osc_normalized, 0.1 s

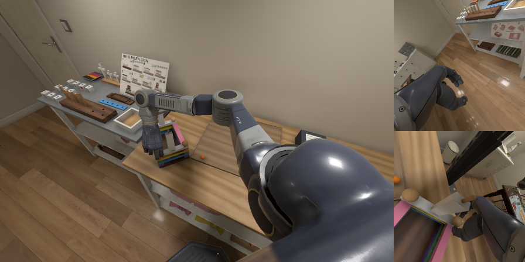R 520 -121 123, 17 8 -98, -95 28 -14, 30, tips 15 25 124, 24 69 125, 6 70 126, -10 40 66, -21 39 60. L 386 411 250, 0 0 -100, -99 -17 0, 32, tips 15 -23 124, 23 -70 125, 7 -70 125, -10 -40 66, -22 -39 59. Base. Head -34 46. Camera 100 -43 658, 57 -39 -72, -56 -83 0

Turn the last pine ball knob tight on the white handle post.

[-0.002, 0.001, 0.000, 0.000, 0.006, 0.006, 0.40, 0.000, 0.000, 0.000, 0.000, 0.000, 0.000, 0.000, 0.000, 0.000, 0.000, 0.000, 0.000, 0.000, 0.000, 0.000, 0.000, 0.000, 0.000, 0.000, 0.000, 0.000, 0.33, 0.000, 0.000, 0.000, 0.000, 0.000, 0.000, 0.000, 0.000, 0.000, 0.000, 0.000, 0.000, 0.000, 0.000, 0.000, 0.000, 0.000, 0.000, 0.000, 0.000]
